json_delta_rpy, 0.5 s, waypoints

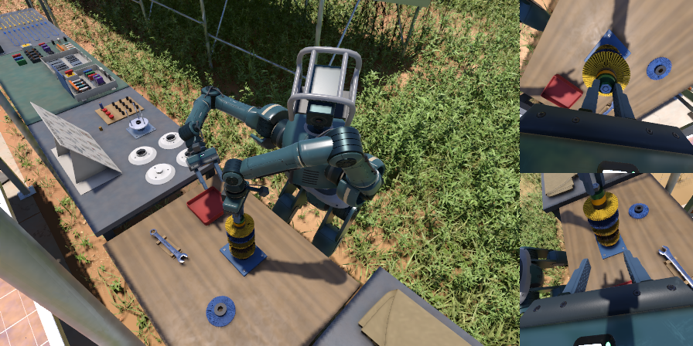R 374 -189 1025, 13 75 -65, 99 -17 0, 59. L 409 -5 1035, 0 -2 -100, 87 48 -1, 24. Base. Camera 748 479 1836, -47 -52 -72, -73 69 -2

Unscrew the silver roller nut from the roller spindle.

{"right": {"position": {"x": 0.0, "y": 0.1, "z": 0.1}}, "left": {"position": {"x": -0.1, "y": -0.2, "z": 0.7}, "rotation": {"roll": 0.0, "pitch": -0.4, "yaw": -28.0}}, "base": {"forward": -0.1, "left": 0.0, "turn_left": 0.0}}
